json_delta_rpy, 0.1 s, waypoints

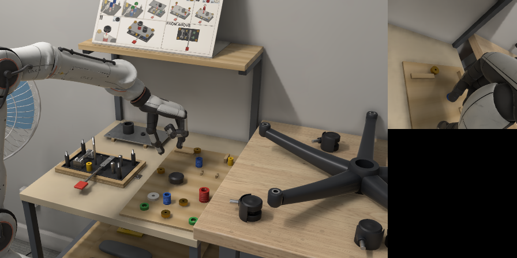R 656 -154 88, -2 -13 -99, 81 -58 6, 25, tips 21 34 176, 22 98 178, 9 62 105, -14 57 94, -30 56 85. Base. Camera -494 -786 785, 81 39 -44, 43 -90 1

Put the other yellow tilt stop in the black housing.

{"arm": {"position": {"x": 42.6, "y": -71.0, "z": -12.6}, "rotation": {"roll": -4.1, "pitch": -0.7, "yaw": 0.1}, "thumb": {"thumb_x": 0.1, "thumb_y": -0.1, "thumb_z": 0.0}, "index": {"index_x": -1.1, "index_y": -0.2, "index_z": -0.1}, "middle": {"middle_x": -0.1, "middle_y": -0.1, "middle_z": 0.0}, "ring": {"ring_x": 0.0, "ring_y": 0.0, "ring_z": -0.1}, "little": {"little_x": -0.4, "little_y": -0.1, "little_z": -0.6}}, "base": {"forward": 0.0, "left": 0.1, "turn_left": 0.0}}
